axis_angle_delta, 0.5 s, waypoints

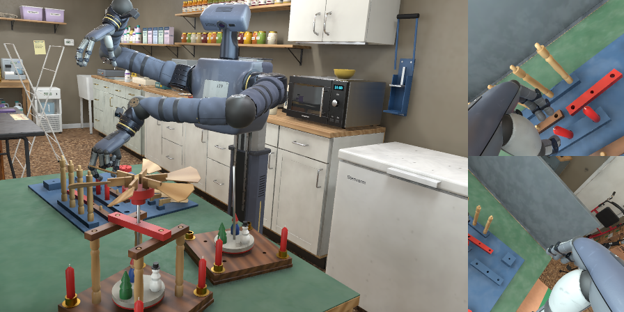R 461 -229 412, 0 0 -100, 100 0 0, 96, tips 15 -12 123, 21 106 124, 4 106 125, -13 107 122, -28 104 102. L 602 26 101, 0 0 -100, -99 13 0, 29, tips 15 -25 124, 24 -69 126, 6 -69 125, -10 -40 66, -22 -39 59. Base. Camera 1237 1057 466, -74 -63 -24, -66 75 5

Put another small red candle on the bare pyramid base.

right position: 0.0 0.0 0.0
left position: -0.1 0.1 -3.6; gripper: 2.1; thumb: 0.0 -0.4 0.0; index: 0.0 0.5 0.0; middle: 0.0 0.5 0.0; ring: 0.0 0.0 -0.1; little: 0.0 0.0 0.0
base: 0.0 0.0 0.0
